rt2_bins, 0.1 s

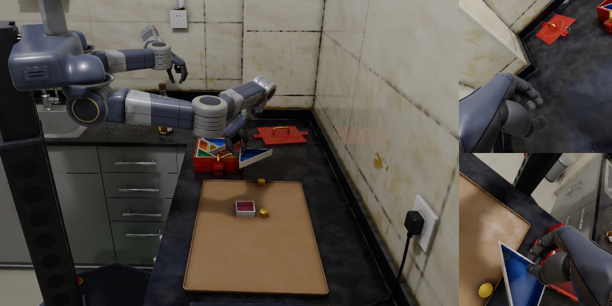R 534 -160 109, 18 -9 -98, -87 45 -21, 0, tips 15 41 124, 24 54 125, 6 54 125, -10 42 56, -22 42 51. L 514 481 201, 0 0 -100, -90 43 0, 18, tips 15 -31 124, 23 -64 126, 6 -64 125, -10 -40 66, -21 -39 60. Base. Camera 26 -1188 684, 37 81 -45, 91 -41 0

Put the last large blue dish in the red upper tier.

0 129 147 128 128 128 156 255 128 128 128 128 128 128 128 128 128 128 128 128 128 128 128 128 128 128 128 128 128 207 128 128 128 128 128 128 128 128 128 128 128 128 128 128 128 128 128 128
